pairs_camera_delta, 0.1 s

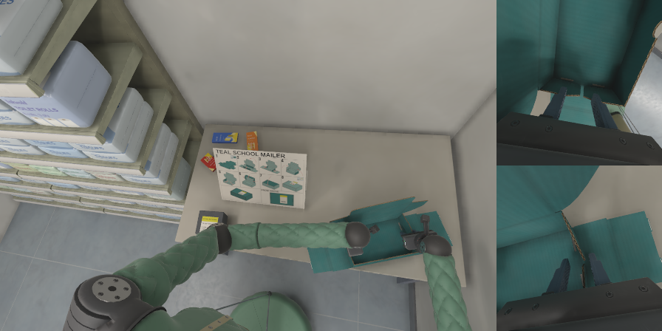R 647 275 1173, 12 0 99, 97 -21 -11, 36. L 401 312 1165, 18 37 91, 14 90 -40, 47. Base. Camera 1325, -19 -41 -89

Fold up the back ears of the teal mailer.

R: position x=-2 y=+1 z=+1 grip=-36 | L: position x=+1 y=+2 z=+5 rotation rx=+0.0 ry=+0.1 rz=-0.1 grip=+1 | base forward=+0 left=+0 turn_left=+0.0
